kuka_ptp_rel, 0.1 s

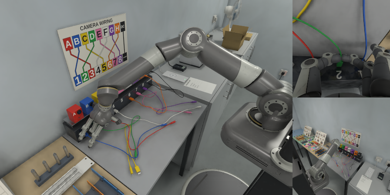R joints -16 62 45 76 -73 55 -46, 621 488 882, 24 16 -96, -30 95 9, 0, tips 0 -12 156, 30 96 176, 0 9 159, -30 100 174. Torso joints 773. Base. Camera 2 725 1558, 59 -54 -60, -67 -75 1

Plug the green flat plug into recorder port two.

PTP_REL {A1 0.01, A2 0.26, A3 0.13, A4 -0.63, A5 0.18, A6 0.28, A7 -1.03}
